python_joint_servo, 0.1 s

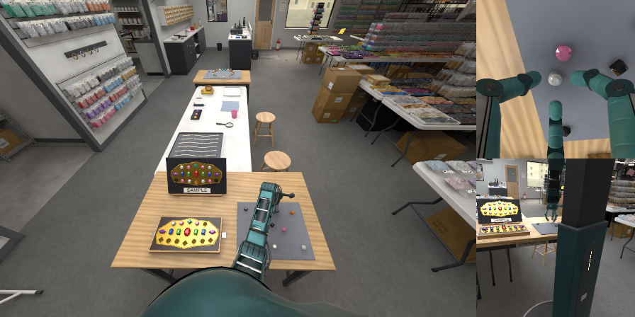R joints 39 23 74 -13 -60 -159, 453 -331 40, 0 0 -100, -54 84 0, 42, tips 0 -29 153, 25 15 153, -26 15 153. Torso joints 791. Base. Head -19 45. Camera 107 -26 833, 67 -24 -71, -33 -94 0
arm.servo_j([0.681, 0.410, 1.294, -0.233, -1.045, -2.781])
arm.gripper.move(0.042)
arm.move_thumb(0.000, -0.029, 0.153)
arm.move_index(0.025, 0.015, 0.153)
arm.move_middle(-0.026, 0.015, 0.153)
torso.move(0.791)
base.move(0.000, 0.000, 0.000)
head.move(-0.339, 0.786)

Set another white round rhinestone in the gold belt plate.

arm.servo_j([0.677, 0.414, 1.216, -0.248, -0.973, -2.755])
arm.gripper.move(0.028)
arm.move_thumb(0.000, -0.020, 0.153)
arm.move_index(0.017, 0.010, 0.153)
arm.move_middle(-0.018, 0.011, 0.153)
